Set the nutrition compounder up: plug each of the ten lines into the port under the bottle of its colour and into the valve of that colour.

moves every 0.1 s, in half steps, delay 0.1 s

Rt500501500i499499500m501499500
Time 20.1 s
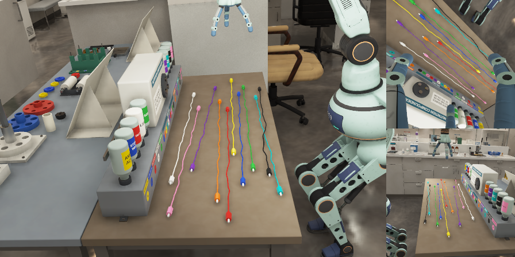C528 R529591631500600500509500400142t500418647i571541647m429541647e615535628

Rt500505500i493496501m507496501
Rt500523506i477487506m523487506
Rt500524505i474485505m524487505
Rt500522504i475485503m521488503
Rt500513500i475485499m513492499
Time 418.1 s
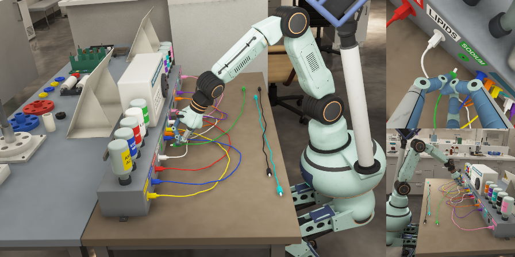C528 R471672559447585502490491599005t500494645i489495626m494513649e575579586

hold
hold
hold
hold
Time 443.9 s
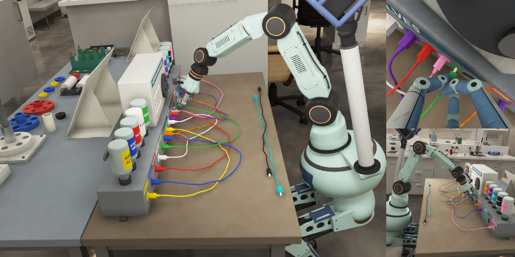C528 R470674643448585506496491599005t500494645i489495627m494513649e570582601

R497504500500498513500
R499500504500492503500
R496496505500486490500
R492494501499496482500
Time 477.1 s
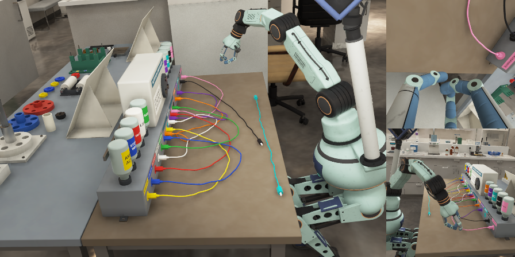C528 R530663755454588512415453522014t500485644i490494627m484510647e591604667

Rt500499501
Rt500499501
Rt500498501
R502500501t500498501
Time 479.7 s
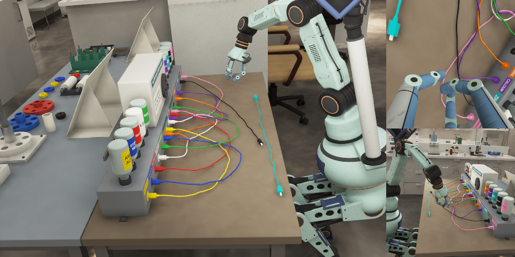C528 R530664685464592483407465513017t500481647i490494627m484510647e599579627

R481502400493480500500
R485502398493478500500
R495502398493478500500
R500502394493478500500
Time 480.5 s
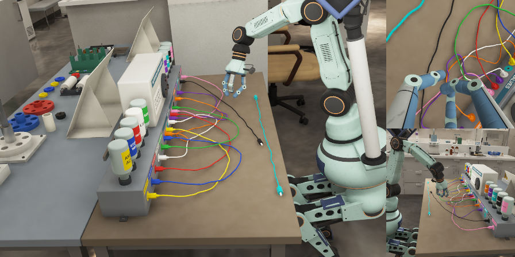C528 R528665639472590466407466487017t500481647i490494627m484510647e609575613

R525502398491476498500
R529500399492476497500
R531502400492476497500
R534502400491474498500
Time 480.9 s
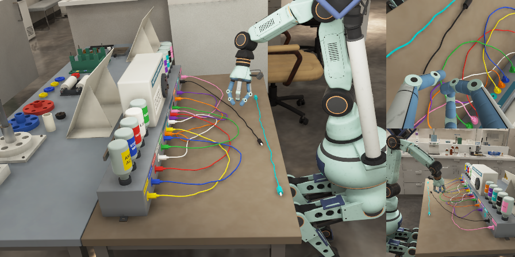C528 R532665620479588458409466475017t500481647i490494627m484510647e616573609

R533504402491472498500
R533506402490470497500
R532506406491470496500
R529510413492472494500
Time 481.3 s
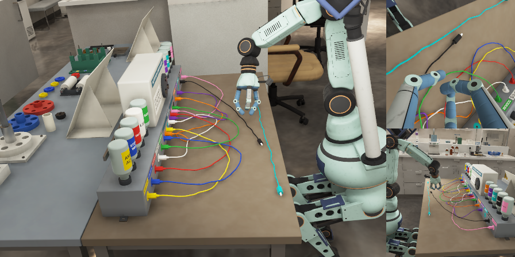C528 R540666598489586451415466459017t500481647i490494627m484510647e621572609

R524516425492476494500
R518524441492480491500
R510534460494486488500
R503538482497494488500
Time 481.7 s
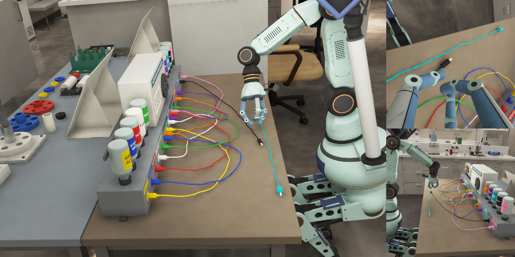C528 R547670579505583445424467444017t500481647i490494627m484510647e618573612

R501524496499498492500
hold
R500500500
hold
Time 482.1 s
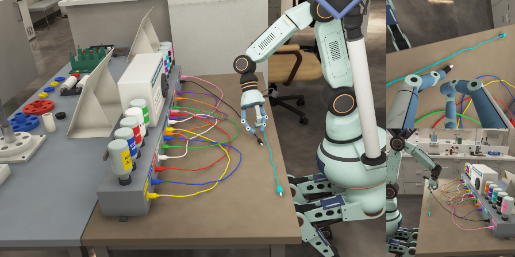C528 R547675576512582444424471442017t500481647i490494627m484510647e611574612

R501502498500502500500
R503510490500504500500
R503518480500504500500
R503528480500504500500
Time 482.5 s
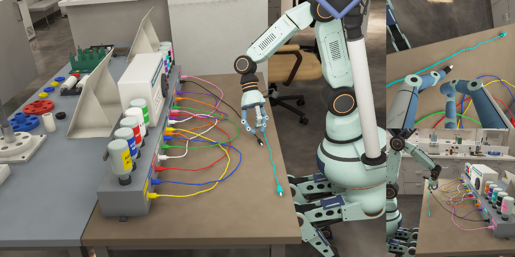C528 R548676575511582444423471443017t500481647i490494627m484510647e611574612

R503532490500506500500
R502528497
R501520498
R500510500
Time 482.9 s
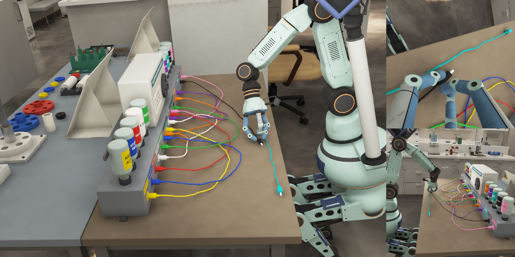C528 R548682573509582443421471446017t500481647i490494627m484510647e608575612

hold
R500500500
hold
Rt500510500m508495500
Rt500511500m511493499
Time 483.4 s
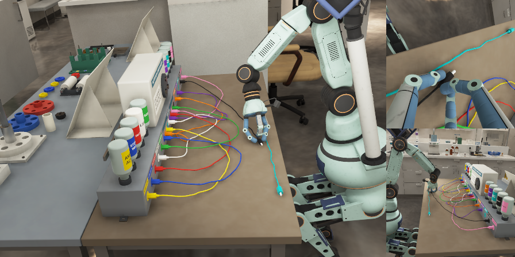C528 R548683572509582443421471446017t500481647i490494627m484510647e608575612

hold
Rt500510498m512492496
Rt500513496m515488492
Rt500516494
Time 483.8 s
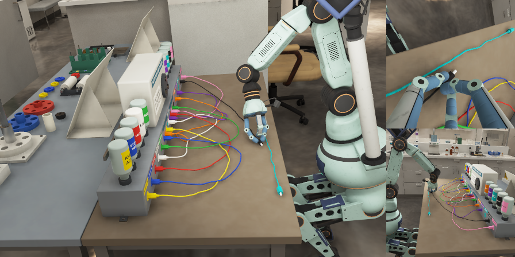C528 R548683573509582443421471446008t500488648i490494627m490508648e608575612

Rt500517491
Rt500517490
Rt500516489m512485492
hold
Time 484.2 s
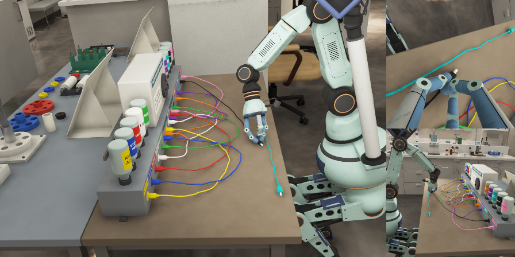C528 R548683572509582443421471446005t500493647i490494627m492511649e608575612

hold
hold
R500488500500500503500
R500472500500500507500
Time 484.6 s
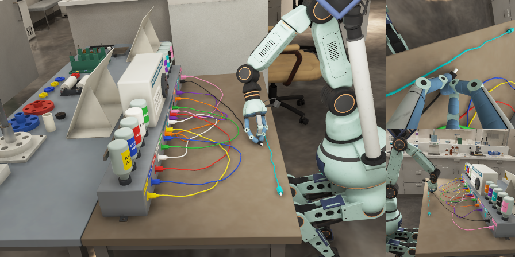C528 R548683572509582443421471446005t500494646i489495626m493512649e608575612

R497460508501506511500
R491456516503514512500
R477460530505524506500
R466470544508532503500
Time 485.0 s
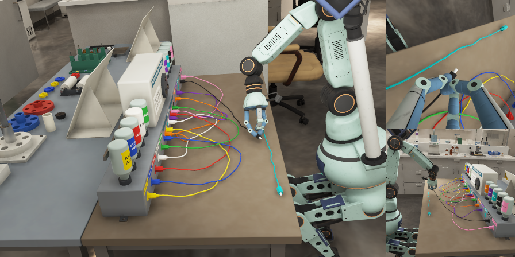C528 R547677574502583444421467448005t500494646i489495626m493513649e617573612

R461480551507536500500
R462488549507536498500
R461492548506536495500
R462494546506538495500
